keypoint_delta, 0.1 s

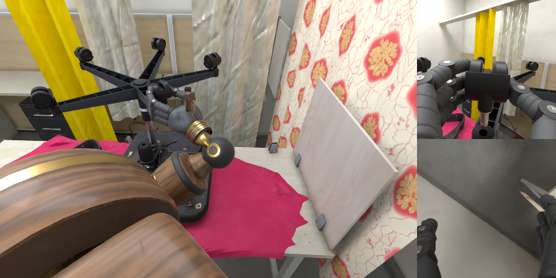R 534 265 -100, 0 100 0, -67 0 74, 126, tips 0 -75 145, 23 74 147, 0 74 147, -23 74 147. L -129 288 531, -65 -27 71, 74 0 68, 40, tips 0 30 144, 23 -28 146, 0 -28 146, -23 -28 146. Camera 814, 0 65 76, 100 0 0

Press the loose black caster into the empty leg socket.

R500500500 L500504501489501491510501510t500468487i500519494m500518495r500519495
